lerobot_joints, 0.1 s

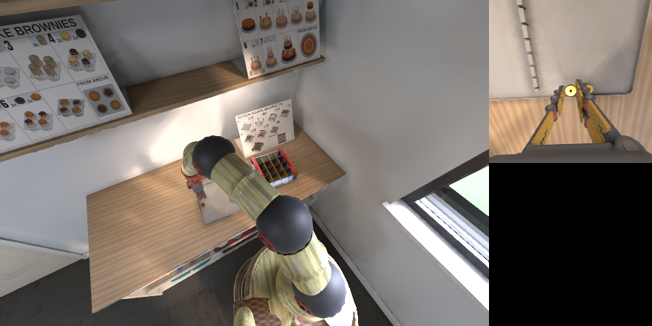R joints -39 41 36 72 1 30 -68, 521 396 880, 0 1 -100, -96 -28 0, 23. Torso joints 386. Base. Camera 51 192 1865, 56 -6 -83, -9 -100 1
{"j1.pos": -38.7, "j2.pos": 40.9, "j3.pos": 36.2, "j4.pos": 72.0, "j5.pos": 0.6, "j6.pos": 30.2, "j7.pos": -68.3, "grip.pos": 17, "t1.pos": 385.7, "forward.pos": 0.0, "left.pos": 0.0, "turn_left.pos": 0.0}

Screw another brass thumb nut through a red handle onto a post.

{"j1.pos": -38.8, "j2.pos": 37.1, "j3.pos": 35.3, "j4.pos": 74.0, "j5.pos": -0.1, "j6.pos": 33.4, "j7.pos": -68.2, "grip.pos": 11, "t1.pos": 385.7, "forward.pos": -0.1, "left.pos": 0.1, "turn_left.pos": 0.0}
